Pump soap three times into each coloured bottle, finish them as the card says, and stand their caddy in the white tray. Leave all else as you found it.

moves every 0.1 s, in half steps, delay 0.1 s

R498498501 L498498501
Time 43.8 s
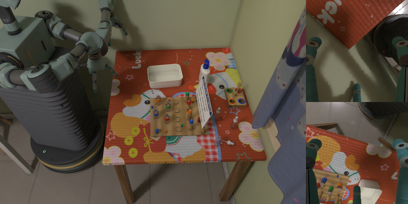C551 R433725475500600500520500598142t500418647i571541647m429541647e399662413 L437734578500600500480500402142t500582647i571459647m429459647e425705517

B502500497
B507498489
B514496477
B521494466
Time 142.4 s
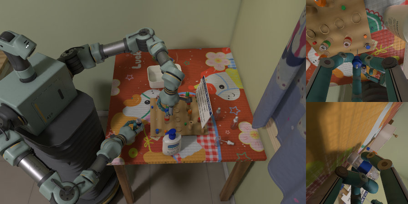C551 R479770432545541579519409537029t500528602i519507651m482506651e418729326 L515736431490599505533508406015t500516646i514493647m487492646e492678493

L437494507515372493500
L442496507512372492500
L442496507512374490500
L444496507512374490500
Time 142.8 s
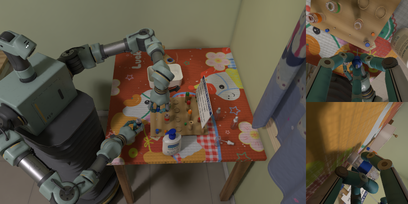C551 R479770432545541579519409537029t500528602i519507651m482506651e418729326 L504736433491599505592511462015t500516646i514493647m487492646e492683498

L444496507512374490500
L447496506510374491500
L449496505507374489500
L449496505505374490500
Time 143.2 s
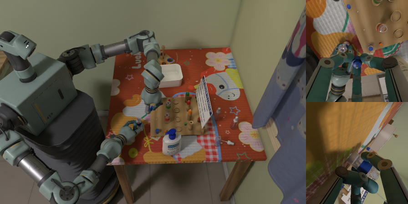C551 R479770432545541579519409537029t500528602i519507651m482506651e418729326 L496736434492600505597506525015t500516646i514493647m487492646e491686499

L449496505505372490500
L451496504503372491500
L455494503501372489500
L461496503499376490500
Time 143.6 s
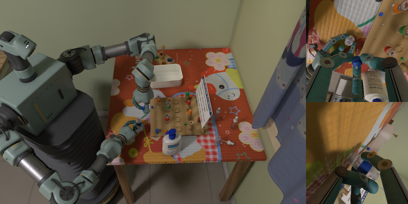C551 R479770432545541579519409537029t500528602i519507651m482506651e418729326 L487735435496600503546499589015t500516646i514493647m487492646e491693501

L465500502498382492500
L471508500498406494500
L477522501499440496500
L485524500499472498500t500493497i487506494m510506495
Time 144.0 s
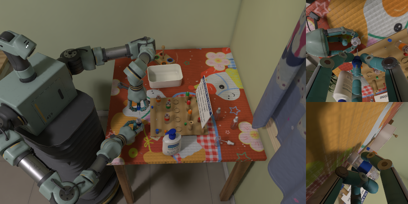C551 R479770432545541579519409537029t500528602i519507651m482506651e418729326 L482736435499600501489499599015t500516646i514493647m487492646e491697501

hold
L496506499
hold
hold
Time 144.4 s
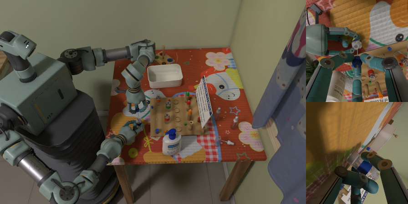C551 R479770432545541579519409537029t500528602i519507651m482506651e418729326 L481739435500600500477500597015t500516646i513492647m486492646e491700501

hold
hold
hold
L498498501
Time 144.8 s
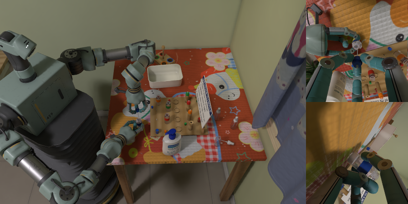C551 R479770432545541579519409537029t500528602i519507651m482506651e418729326 L481739435500600500477500597015t500516646i513492647m486492646e491700501

L500498500
hold
hold
hold
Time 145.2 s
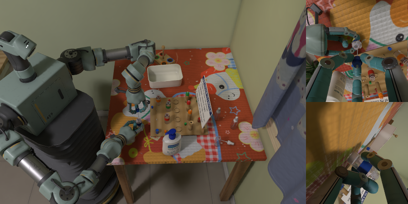C551 R479770432545541579519409537029t500528602i519507651m482506651e418729326 L481739435500600500477500597015t500516646i513492647m486492646e491700501

L497508497499490498500
L496520495499482498500
L496540495
L497556497500490500500
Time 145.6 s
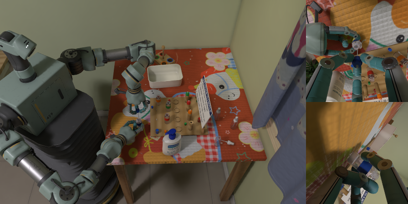C551 R479770432545541579519409537029t500528602i519507651m482506651e418729326 L481742435500600500472500596015t500516646i513492647m486492646e491703500

L498564499
L498562501
L498548501i489507494m511505495
L498534499
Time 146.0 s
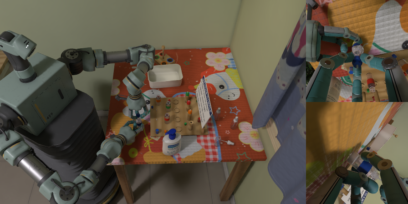C551 R479770432545541579519409537029t500528602i519507651m482506651e418729326 L481751434500600500469500595015t500516646i513492647m486492646e490709501

L498524499
L498518499
L498512499
hold
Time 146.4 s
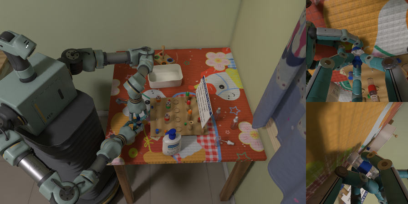C551 R479770432545541579519409537029t500528602i519507651m482506651e418729326 L481757434500600500469500595015t500516646i513493647m486492646e489712502

L498500501
hold
hold
hold
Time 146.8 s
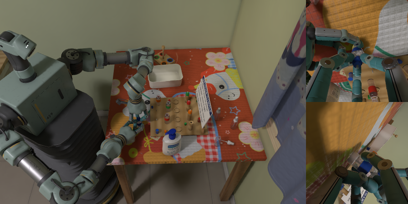C551 R479770432545541579519409537029t500528603i519507651m482506651e418729326 L481757434500600500469500595015t500516646i513493647m486492646e489713502

L498500501500520500500
L498498501500556500500
L498498501500588500500
L498500501499606498500
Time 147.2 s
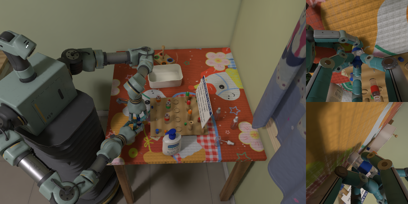C551 R479770432545541579519409537029t500528602i519507651m482506651e418729326 L481757434500600500486500599015t500516646i513493647m486493646e489711503

L496500501500610500500
L498498501500612500500
L498498501502612499500
L498498501500612500500
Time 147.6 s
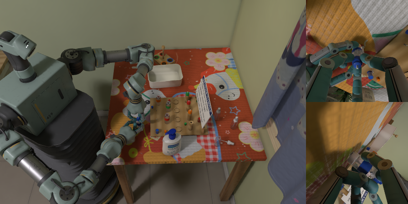C551 R479770432545541579519409537029t500528602i519507651m482506651e418729326 L481757434500600500541500591015t500516646i513493647m486493646e490707503

L498500501500612500500
L498500501500612500500
L498498501499612498500
L498498501499612498500
